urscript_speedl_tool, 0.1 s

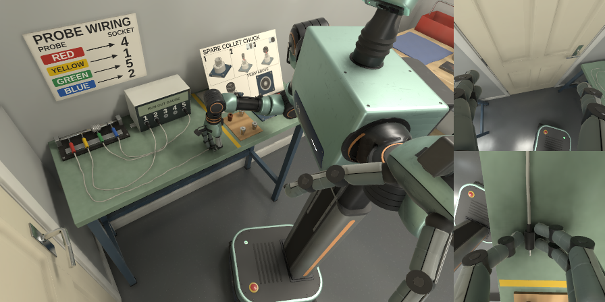R -8 867 773, -1 100 0, -61 0 79, 14, tips 0 -16 145, 12 15 147, -12 15 146. L 125 269 111, -68 68 -27, -34 2 94, 126, tips 0 75 145, 12 -74 147, -12 -74 147. Base. Camera 883, 5 76 65, 100 -6 0

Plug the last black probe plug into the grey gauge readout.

speedl(in_tool([-0.001, -0.004, -0.002, 0.00, 0.00, 0.00]), a=5) # right
rq_move(245) # right
set_thumb([0.000, 0.000, 0.000]) # right
set_index([0.000, -0.012, -0.002]) # right
set_middle([0.000, -0.012, -0.002]) # right
speedl(in_tool([0.000, 0.000, 0.000, 0.00, 0.00, 0.00]), a=5) # left
rq_move(0) # left
set_thumb([0.000, 0.000, 0.000]) # left
set_index([0.000, 0.000, 0.000]) # left
set_middle([0.000, 0.000, 0.000]) # left
set_base([0.000, 0.000, 0.00])
